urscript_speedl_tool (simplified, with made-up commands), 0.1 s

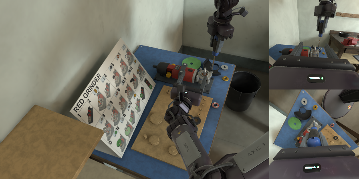R 264 676 794, -5 100 -2, 33 0 -94, 33. L 154 705 658, 43 -1 90, 90 0 -43, 75. Base. Camera 898, -9 75 66, 99 12 0

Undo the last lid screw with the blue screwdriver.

right: speedl(in_tool([0.002, 0.007, 0.000, -0.18, -0.01, -2.18]), a=5)
right: rq_move(254)
left: speedl(in_tool([0.000, 0.000, 0.000, 0.00, 0.00, 0.00]), a=5)
left: rq_move(80)
set_base([0.000, 0.000, 0.00])
